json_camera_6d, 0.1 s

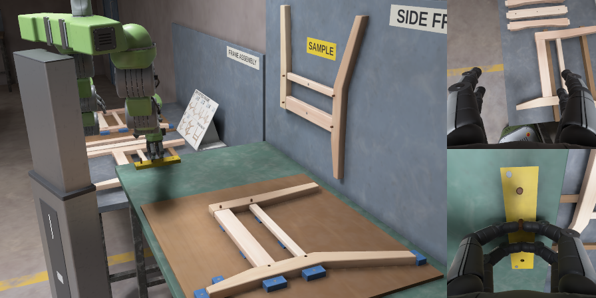R -299 43 2151, 4 93 35, -36 -32 88, 2, tips 18 -10 131, 18 9 130, -18 5 129, -18 -5 129. L -652 -188 2354, -9 66 75, 97 -11 22, 126, tips 18 74 147, 18 -74 147, -18 -74 147, -18 74 147. Base. Camera 1646, -3 -93 -36
{"right": {"position": [-0.299, 0.043, 2.151], "rotation": [-0.932, 0.159, -0.327, -0.361, -0.318, 0.876], "gripper": 0.002, "thumb": [0.018, -0.010, 0.131], "index": [0.018, 0.009, 0.130], "middle": [-0.018, 0.005, 0.129], "ring": [-0.018, -0.005, 0.129]}, "left": {"position": [-0.652, -0.188, 2.354], "rotation": [-0.225, -0.747, 0.626, 0.970, -0.110, 0.217], "gripper": 0.126, "thumb": [0.018, 0.074, 0.147], "index": [0.018, -0.074, 0.147], "middle": [-0.018, -0.074, 0.147], "ring": [-0.018, 0.074, 0.147]}, "base": [0.000, 0.000, 0.000]}

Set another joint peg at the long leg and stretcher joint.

{"right": {"position": [-0.299, 0.023, 2.144], "rotation": [-0.932, 0.159, -0.327, -0.362, -0.319, 0.876], "gripper": 0.000, "thumb": [0.018, 0.003, 0.122], "index": [0.018, -0.011, 0.117], "middle": [-0.018, -0.011, 0.117], "ring": [-0.018, 0.010, 0.118]}, "left": {"position": [-0.652, -0.188, 2.354], "rotation": [-0.225, -0.747, 0.626, 0.970, -0.109, 0.218], "gripper": 0.126, "thumb": [0.018, 0.074, 0.147], "index": [0.018, -0.074, 0.147], "middle": [-0.018, -0.074, 0.147], "ring": [-0.018, 0.074, 0.147]}, "base": [0.000, 0.000, 0.000]}
